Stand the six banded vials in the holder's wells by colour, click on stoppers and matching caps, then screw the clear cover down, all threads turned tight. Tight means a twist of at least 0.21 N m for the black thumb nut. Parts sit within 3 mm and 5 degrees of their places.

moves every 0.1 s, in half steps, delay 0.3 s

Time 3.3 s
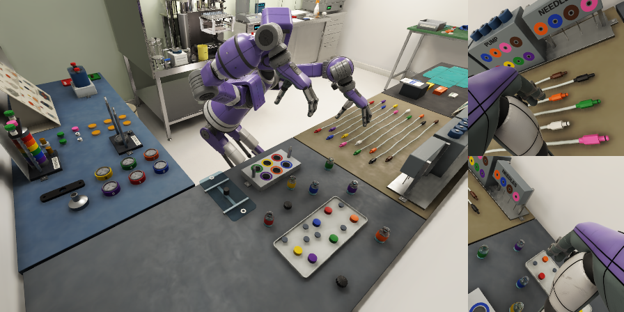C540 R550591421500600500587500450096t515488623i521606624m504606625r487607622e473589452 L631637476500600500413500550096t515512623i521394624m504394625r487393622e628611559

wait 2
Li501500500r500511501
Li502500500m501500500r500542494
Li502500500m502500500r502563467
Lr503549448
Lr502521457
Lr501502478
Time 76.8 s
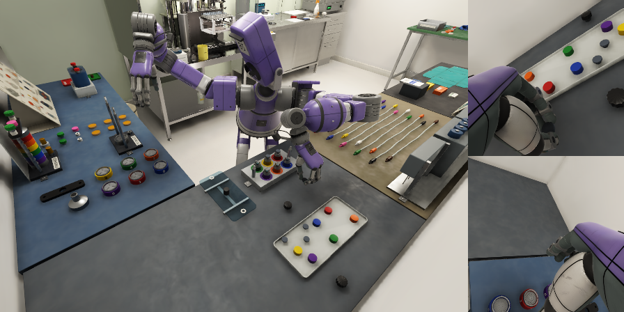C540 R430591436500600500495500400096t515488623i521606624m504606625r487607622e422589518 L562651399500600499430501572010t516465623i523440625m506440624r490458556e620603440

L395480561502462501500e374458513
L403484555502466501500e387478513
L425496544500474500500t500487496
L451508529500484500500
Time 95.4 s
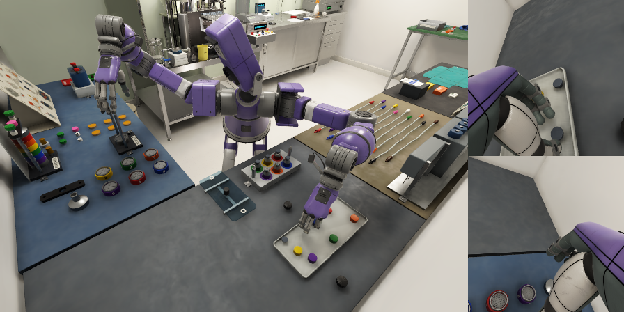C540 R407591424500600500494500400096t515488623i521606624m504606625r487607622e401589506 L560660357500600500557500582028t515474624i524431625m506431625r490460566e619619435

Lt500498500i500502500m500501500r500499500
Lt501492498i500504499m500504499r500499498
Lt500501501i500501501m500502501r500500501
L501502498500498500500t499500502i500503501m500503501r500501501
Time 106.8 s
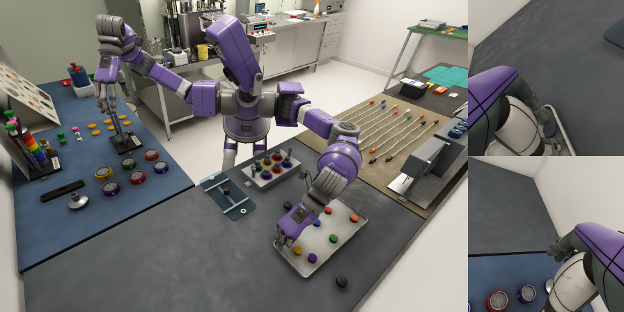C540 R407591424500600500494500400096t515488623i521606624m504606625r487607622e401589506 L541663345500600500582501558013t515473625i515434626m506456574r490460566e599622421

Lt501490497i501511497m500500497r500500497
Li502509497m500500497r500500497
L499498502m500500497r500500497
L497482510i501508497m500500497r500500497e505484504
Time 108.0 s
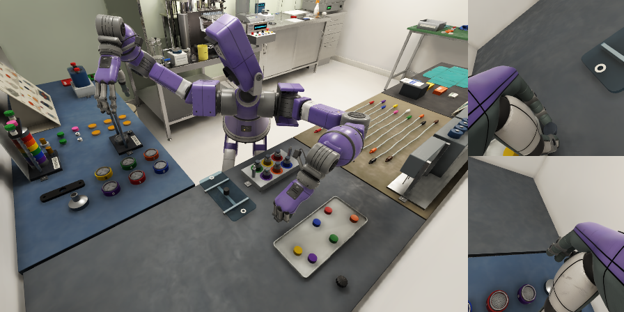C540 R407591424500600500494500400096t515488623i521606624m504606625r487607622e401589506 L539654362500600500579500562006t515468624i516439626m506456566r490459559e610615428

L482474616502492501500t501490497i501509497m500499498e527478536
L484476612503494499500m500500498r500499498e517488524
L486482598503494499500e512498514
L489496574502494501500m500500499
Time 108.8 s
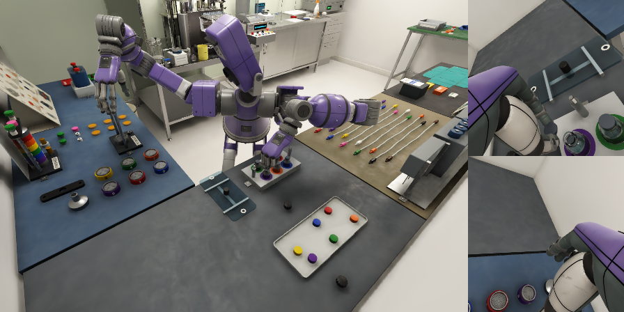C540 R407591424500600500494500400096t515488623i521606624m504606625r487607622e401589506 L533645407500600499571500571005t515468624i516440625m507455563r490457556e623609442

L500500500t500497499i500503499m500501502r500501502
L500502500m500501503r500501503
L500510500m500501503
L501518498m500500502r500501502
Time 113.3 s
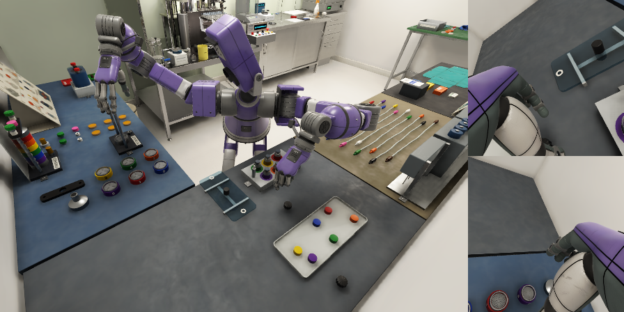C540 R407591424500600500494500400096t515488623i521606624m504606625r487607622e401589506 L546647386502600502571498571028t516483625i515424626m506456574r490460566e623613442

L578508411
L578506411497498501500
L574510416
L567512427e467500466
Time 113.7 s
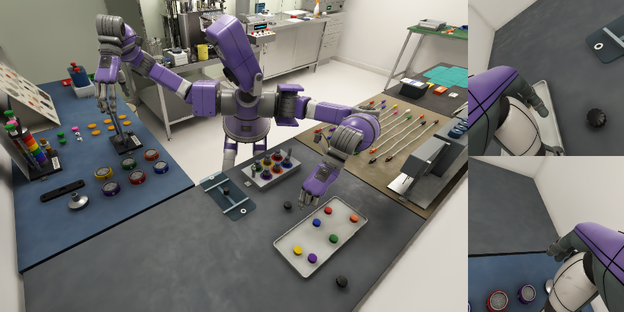C540 R407591424500600500494500400096t515488623i521606624m504606625r487607622e401589506 L562648367501600502571498571028t516483624i515424626m506456574r490460566e623616440

L546516447
L527518469
L512514487
hold
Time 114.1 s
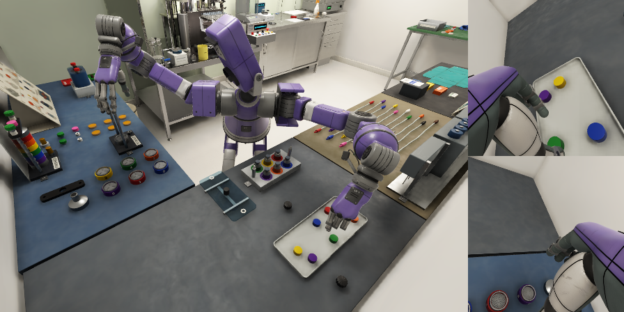C540 R407591424500600500494500400096t515488623i521606624m504606625r487607622e401589506 L578650349500600501570499571028t516483624i515424626m506456574r490460566e616618433

hold
hold
hold
Lt499503501i500495501m500500504
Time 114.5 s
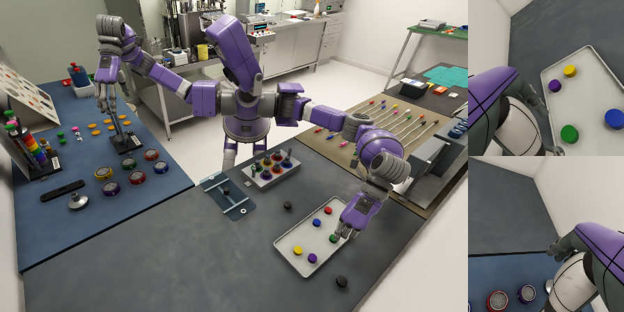C540 R407591424500600500494500400096t515488623i521606624m504606625r487607622e401589506 L582653345500600501570499571028t516483624i515424626m506456574r490460566e614619431

Lt499512501i501486501m499499520
Lt500522500i505480500m499478541
Lt500524498i506479498m499445544
Lt500517498i504485498m501447527
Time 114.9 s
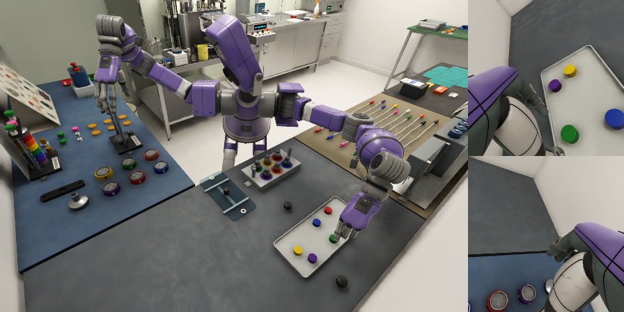C540 R407591424500600500494500400096t515488623i521606624m504606625r487607622e401589506 L582653345500600500570499571031t515485625i515420626m506457577r490460566e614619431

Lt500509498i504492498m501461507
Lm501483499
Lm501493500
Lt500498501i501499500m500501500
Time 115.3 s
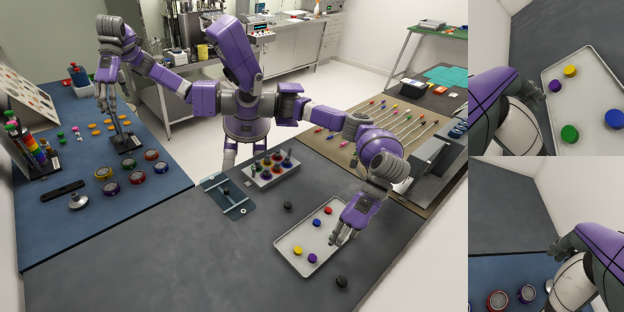C540 R407591424500600500494500400096t515488623i521606624m504606625r487607622e401589506 L582653345500600500570499571096t515511623i521395625m505405626r490460566e614619431

Lt500489501i500504500m500508500
Lt500484501i500510500m500512500
Lt500488501i500511500m500512500
Lt500493500i500510499m500512500
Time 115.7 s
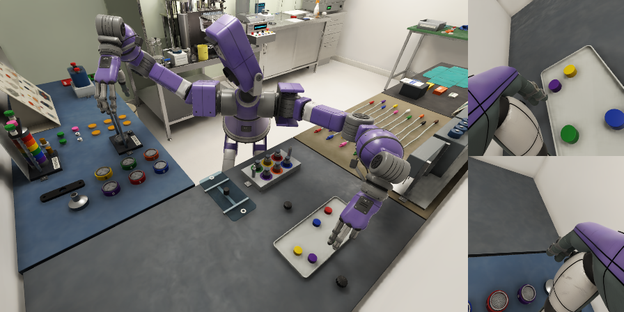C540 R407591424500600500494500400096t515488623i521606624m504606625r487607622e401589506 L582653345500600500570499571096t515511623i524398625m506396625r490460566e614619431

Li500510500m500512500
Lt500498498i500511500m500512500
Lt500492500i500512500m500512500
Lt500488500i500512500m500512500
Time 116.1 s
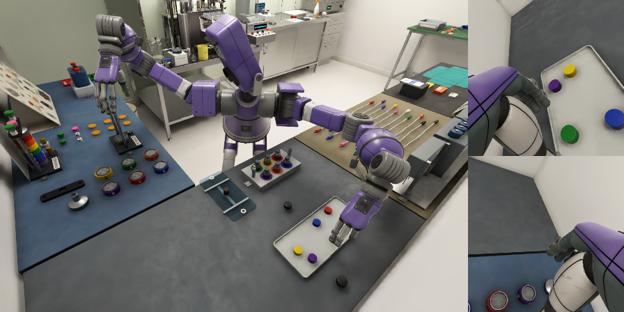C540 R407591424500600500494500400096t515488623i521606624m504606625r487607622e401589506 L582653345500600500570499571069t515496625i523412625m506412625r490460566e614619431

L496508501t500488500i500505500m500505500
L491520503t500489500i500504500m500504500
L490534505500502500500t501500500
L490542505t501496499i500506499m500506499r500500499
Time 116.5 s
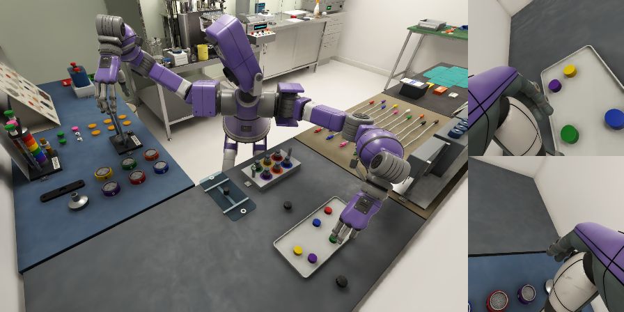C540 R407591424500600500494500400096t515488623i521606624m504606625r487607622e401589506 L581653345500600500570499571045t515487624i523427626m506427625r490460566e614619431

L492540504t500496500i500501500m500501500r500500501
L495532503t500495500i500502500m500501500r500499500
L499520502t500489498i500504499m500503499r500499498
Lt500499500i500499500m500499500r500501500
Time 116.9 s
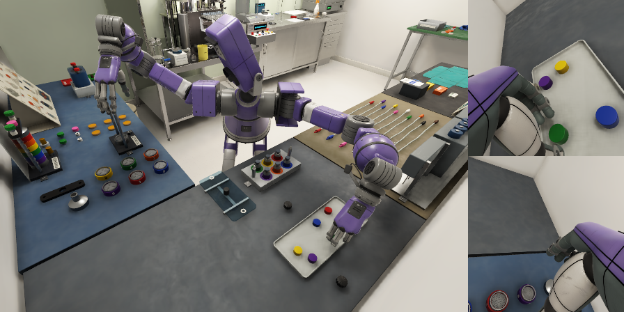C540 R407591424500600500494500400096t515488623i521606624m504606625r487607622e401589506 L579660346500600500571499571034t516480624i523431625m506432625r490460565e615622432

Lr500501501
hold
Lt500501500m500500501
Lt500495500i500504500m500504500
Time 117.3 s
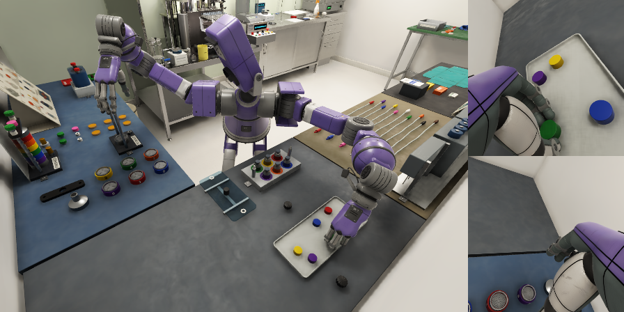C540 R407591424500600500494500400096t515488623i521606624m504606625r487607622e401589506 L579664347500600500571499571029t515475624i523431625m506431625r490460566e616624432

L500500500499498502500t500495500m500505500
Li500505500m500506500
Li500502500m500501500
Lt500495499i500502499m500502499r500500499
Lt501488497i500505499m500505498r500500497
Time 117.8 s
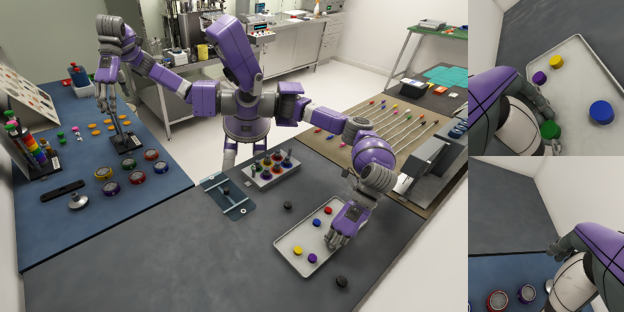C540 R407591424500600500494500400096t515488623i521606624m504606625r487607622e401589506 L579663347500600500570500571024t515473624i523433625m506434625r490460566e616624432

Lt501484495i499507498m500508497
L496488505i499507498r500500497
L489468513t501486496i499508498m500509497r500500497
L472458537500504500500e516476516
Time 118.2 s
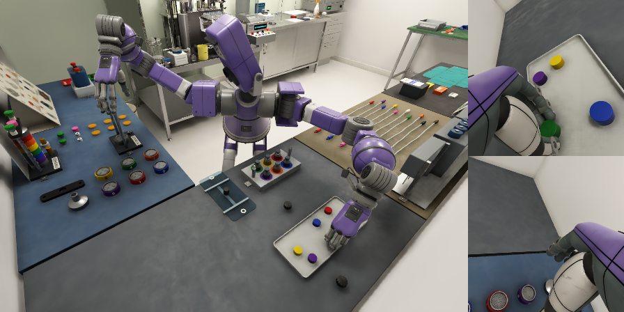C540 R407591424500600500494500400096t515488623i521606624m504606625r487607622e401589506 L579663347500600500570500571019t516470624i524436625m506436625r490460565e617624433

L452460565500510500500r500500497
L438466585500512500500m499508497
L430472595500514500500r500499497
L425476600500514500500
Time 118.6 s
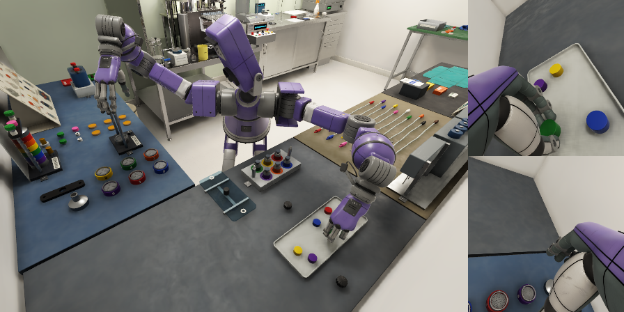C540 R407591424500600500494500400096t515488623i521606624m504606625r487607622e401589506 L576658350500600500571500571017t516469624i524437625m506437625r490460561e618621434

L427478599502514501500e516486524
L427476599502514501500r500499499e511482518
L425476598502514501500e507482513
L425478600502514501500
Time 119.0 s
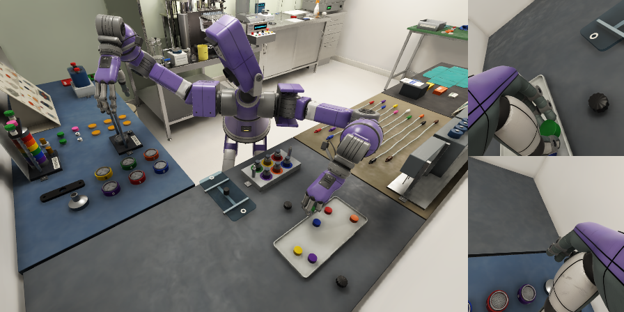C540 R407591424500600500494500400096t515488623i521606624m504606625r487607622e401589506 L562652369500600499577500564017t515469624i524437625m506437625r490459558e625619442

L425478598502514501500r500499499
L428478597502516501500
L427476599502516501500
L429482593502514501500e480466485
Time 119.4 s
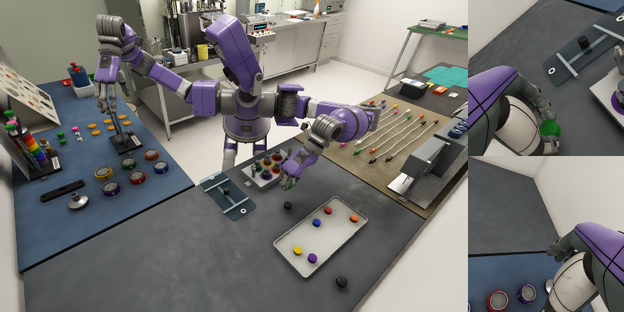C540 R407591424500600500494500400096t515488623i521606624m504606625r487607622e401589506 L547647390501600499583500556017t515469624i524437625m506437625r490458557e626615444

L432490590500512500500e474466481
L450506566500508500500e480480483
L472522537
L489524515502502501500
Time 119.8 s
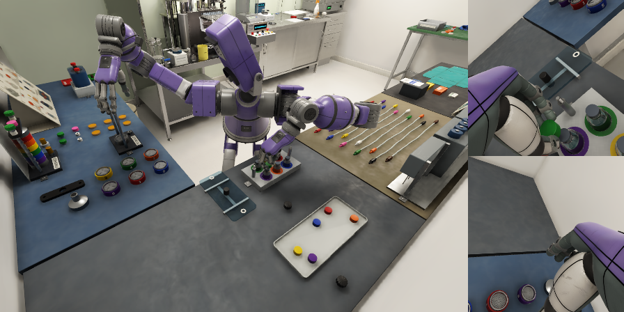C540 R407591424500600500494500400096t515488623i521606624m504606625r487607622e401589506 L531643411501600500589500546017t516469624i524437625m506437625r490457556e623610442

hold
hold
hold
L501508498501500503500
